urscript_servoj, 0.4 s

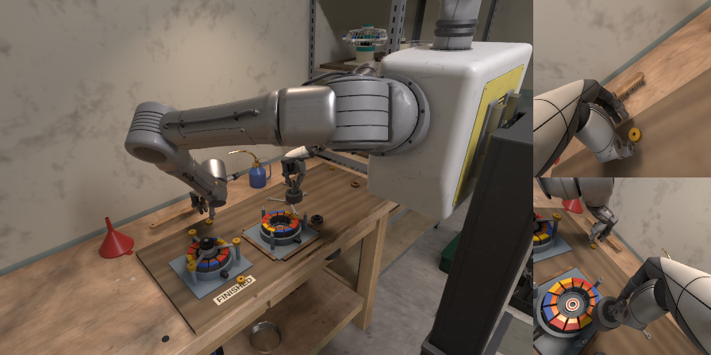R joints 72 39 -104 136 20 -85 111, 461 -15 189, 0 -1 -100, 97 24 0, 0, tips 17 40 133, 18 62 135, 7 49 68, -11 46 60. L joints 74 46 -118 92 20 -41 115, 689 196 68, 0 0 -100, -100 0 0, 39, tips 14 -23 134, 25 -78 135, 7 -78 135, -11 -43 72. Torso joints 934. Base. Camera -173 654 709, 67 -58 -47, -67 -74 -4
servoj([1.2504, 0.6732, -1.8139, 2.3721, 0.3410, -1.4865, 1.9391]) # right
rq_move(255) # right
set_thumb([0.017, 0.040, 0.133]) # right
set_index([0.018, 0.062, 0.135]) # right
set_middle([0.007, 0.049, 0.068]) # right
set_ring([-0.011, 0.046, 0.060]) # right
servoj([1.2896, 0.7995, -2.0618, 1.6120, 0.3432, -0.7100, 2.0007]) # left
rq_move(160) # left
set_thumb([0.014, -0.023, 0.134]) # left
set_index([0.025, -0.078, 0.135]) # left
set_middle([0.007, -0.078, 0.135]) # left
set_ring([-0.011, -0.043, 0.072]) # left
set_torso([0.934])
set_base([0.000, 0.000, 0.0000])

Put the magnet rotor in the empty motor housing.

servoj([1.2360, 0.4773, -1.8037, 2.2200, 0.3621, -1.5172, 1.9716]) # right
rq_move(254) # right
set_thumb([0.018, 0.067, 0.122]) # right
set_index([0.023, 0.034, 0.121]) # right
set_middle([0.007, 0.048, 0.068]) # right
servoj([1.2895, 0.7992, -2.0616, 1.6134, 0.3424, -0.7118, 2.0015]) # left
set_ring([-0.011, -0.043, 0.071]) # left
set_base([0.000, 0.000, 0.0004])
